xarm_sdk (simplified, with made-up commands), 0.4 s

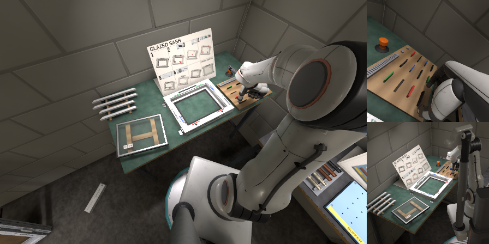R 621 -15 63, 2 -2 -100, 74 -67 3, 37, tips 21 26 177, 21 107 178, 9 62 105, -14 57 94, -31 56 84. Base. Camera 4 177 698, 46 15 -87, 32 -95 0
arm.set_servo_cartesian([621.5, -14.5, 62.9, 178.4, -0.3, 48.0])
arm.set_gripper_position(233)
arm.move_thumb(21.2, 25.6, 176.8)
arm.move_index(21.4, 106.9, 178.2)
arm.move_middle(9.1, 61.5, 105.3)
arm.move_ring(-13.8, 56.7, 93.7)
arm.move_little(-30.7, 56.0, 84.0)
base.move(0.0, 0.0, 0.0)

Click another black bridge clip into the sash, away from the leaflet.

arm.set_servo_cartesian([623.8, -13.5, 41.9, 178.3, -0.3, 48.0])
arm.set_gripper_position(225)
arm.move_thumb(21.2, 26.6, 176.8)
arm.move_index(21.3, 106.7, 178.2)
arm.move_middle(9.0, 61.5, 105.4)
arm.move_ring(-13.8, 56.6, 93.6)
arm.move_little(-29.8, 56.0, 83.5)
